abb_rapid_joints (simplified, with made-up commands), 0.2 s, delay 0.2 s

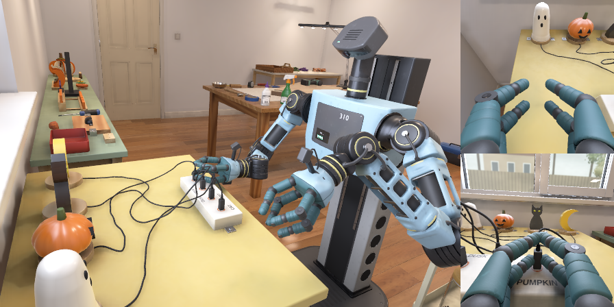R joints 18 25 -51 116 -56 -57 162, 558 -85 817, 99 1 11, 0 -100 6, 0, tips 19 -1 130, 19 7 133, -19 11 130, -19 -10 130. L joints 25 47 -8 127 35 -84 121, 553 295 874, 82 0 -57, 0 -100 0, 22, tips 18 19 131, 19 -19 131, -19 -19 131, -19 19 131. Torso joints 482. Base. Camera 871 679 1187, -45 -82 -35, -89 46 7
T_ROB_R: MoveAbsJ [18.4,25.0,-50.6,115.5,-56.3,-57.0,162.2], v10, fine, tool0;
T_ROB_R: g_MoveTo 0.0;
T_ROB_R: Set_thumb [18.9,-0.6,130.4];
T_ROB_R: Set_index [18.6,7.4,132.8];
T_ROB_R: Set_middle [-18.6,11.2,130.3];
T_ROB_R: Set_ring [-18.6,-10.5,130.0];
T_ROB_L: MoveAbsJ [25.5,47.1,-7.6,126.9,34.5,-83.8,121.2], v10, fine, tool0;
T_ROB_L: g_MoveTo 21.6;
T_ROB_L: Set_thumb [18.2,18.7,131.4];
T_ROB_L: Set_index [18.6,-19.0,130.9];
T_ROB_L: Set_middle [-18.6,-19.0,131.3];
T_ROB_L: Set_ring [-18.6,19.0,131.3];
Set_torso [482.3];
Set_base [0.0,0.0,0.0];

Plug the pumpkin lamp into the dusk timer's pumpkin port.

T_ROB_R: MoveAbsJ [18.6,25.0,-50.4,116.1,-54.5,-57.4,160.5], v30, fine, tool0;
T_ROB_R: Set_thumb [18.1,35.0,97.7];
T_ROB_R: Set_index [18.6,-42.8,74.5];
T_ROB_R: Set_middle [-18.6,-36.5,81.7];
T_ROB_R: Set_ring [-18.6,36.6,81.6];
T_ROB_L: MoveAbsJ [25.9,47.0,-7.8,126.7,34.6,-84.0,121.2], v10, fine, tool0;
T_ROB_L: g_MoveTo 21.8;
T_ROB_L: Set_thumb [18.2,18.1,131.4];
T_ROB_L: Set_index [18.6,-19.8,131.1];
T_ROB_L: Set_middle [-18.6,-19.6,131.1];
T_ROB_L: Set_ring [-18.6,19.5,131.2];
Set_torso [481.2];
Set_base [0.1,0.0,0.0];
